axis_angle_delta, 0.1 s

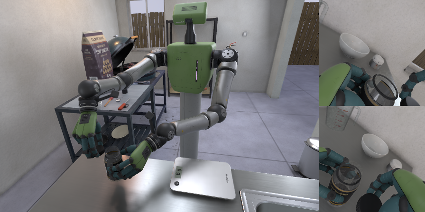R 791 -122 1051, -2 12 -99, 93 38 3, 41, tips 15 18 124, 23 73 125, 5 75 125, -10 43 56, -22 42 51. L 797 -53 1016, 41 -85 -31, -90 -44 1, 50, tips 16 -13 125, 20 -78 125, 3 -79 125, -13 -78 122, -28 -74 109. Camera 1144 307 1448, -81 -40 -43, -42 91 -5

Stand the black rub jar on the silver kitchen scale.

right position: -1.8 1.1 2.2; rotation: 0.05 0.02 1.00 9.3; gripper: 2.6; thumb: 0.4 4.3 -1.6; index: -0.2 -2.3 -0.7; middle: 0.0 -2.3 -0.8; ring: 0.0 0.0 0.0; little: 0.0 0.0 0.0
left position: -3.0 0.9 1.5; rotation: 0.05 -0.01 -1.00 7.9; gripper: 3.5; thumb: 0.1 -4.4 -1.4; index: 0.0 2.5 -0.6; middle: 0.1 1.5 -0.4; ring: 0.1 0.7 -0.1; little: 0.0 0.0 0.0
